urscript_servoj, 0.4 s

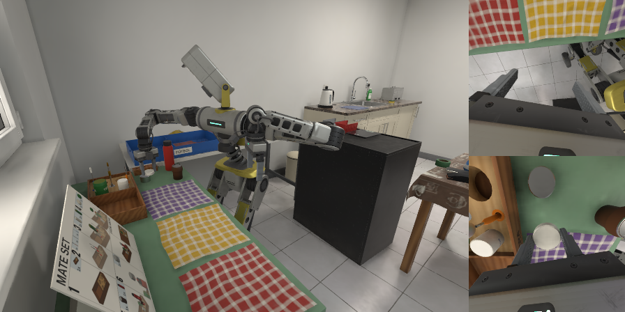R joints 66 79 -75 129 -99 86 146, 321 -302 95, 0 0 -100, -99 11 0, 51. L joints 93 91 -67 139 110 -107 11, 250 320 242, 0 0 -100, -64 -77 -1, 110. Torso joints 360. Base. Camera 902 746 592, -73 -58 -35, -62 78 -1
servoj([1.1467, 1.3725, -1.3129, 2.2550, -1.7331, 1.5006, 2.5568]) # right
rq_move(136) # right
servoj([1.6225, 1.5890, -1.1745, 2.4291, 1.9139, -1.8605, 0.2001]) # left
rq_move(0) # left
set_torso([0.360])
set_base([0.000, 0.000, 0.0000])

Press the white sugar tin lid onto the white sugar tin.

servoj([1.2398, 1.2195, -1.2382, 2.0300, -1.6581, 1.6380, 2.5734]) # right
rq_move(150) # right
